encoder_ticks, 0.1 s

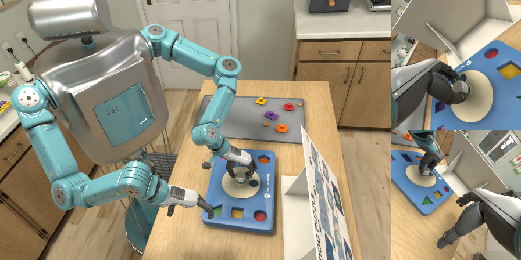R joints 47 13 -31 90 41 -84 -8, 542 -74 162, 0 0 -100, 70 71 0, 96, tips 15 -12 123, 21 106 124, 4 106 125. L joints 72 27 -90 93 36 -96 114, 518 174 80, 0 0 -100, -70 -71 0, 34, tips 15 -22 124, 24 -71 126, 6 -71 125. Torso joints 403. Base. Camera 931 -263 883, -60 41 -68, 66 74 -14
2587,2191,1696,3071,2511,1089,1952,96,15,-12,123,21,106,124,4,106,125,2865,2357,1022,3104,2457,956,3340,34,15,-22,124,24,-71,126,6,-71,125,403,0,0,2048

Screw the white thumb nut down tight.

2587,2191,1697,3072,2511,1089,1952,96,15,-12,123,21,106,124,4,106,125,2865,2357,1022,3105,2457,956,3340,30,16,-27,123,23,-67,125,6,-67,125,403,0,0,2048
